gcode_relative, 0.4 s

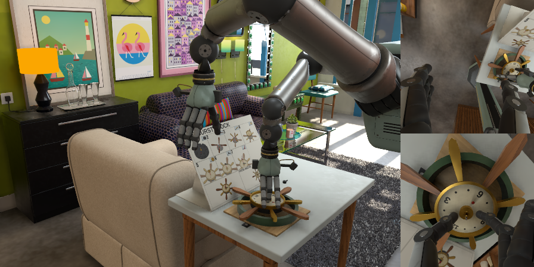R 427 65 69, -2 2 -100, -58 81 3, 33, tips 0 -27 145, 23 102 130, 0 24 147, -23 102 130. L 478 365 350, 0 0 -100, 9 -100 0, 126, tips 0 76 145, 23 -74 147, 0 -74 147, -23 -74 147. Base. Camera -109 1091 640, 61 -74 -29, -77 -64 1

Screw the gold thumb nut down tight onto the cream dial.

T1 G91 G1 X-2.2 Y-0.5 Z0.1 A0.0 B0.0 C0.0 S19.0
T1 M100 (thumb) 0.0 6.8 0.0
T1 M100 (middle) 0.0 -6.4 0.0
